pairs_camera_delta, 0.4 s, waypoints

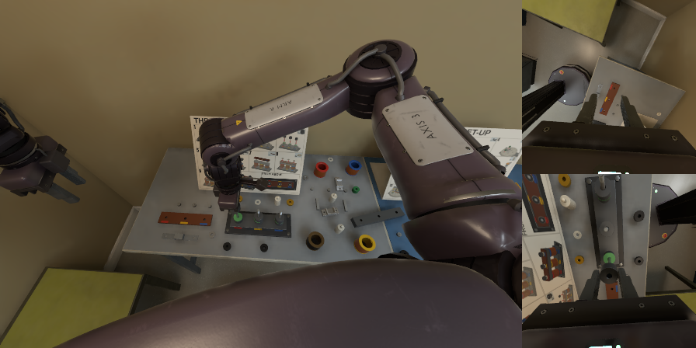R -82 98 611, 0 57 82, -6 82 -57, 31. L -440 36 457, 0 57 82, -22 -80 55, 41. Base. Camera 711, 0 -57 -82

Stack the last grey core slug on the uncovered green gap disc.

R: position x=+0 y=+17 z=+24 grip=-11 | L: position x=+0 y=+0 z=+0 | base forward=+0 left=+0 turn_left=+0.0
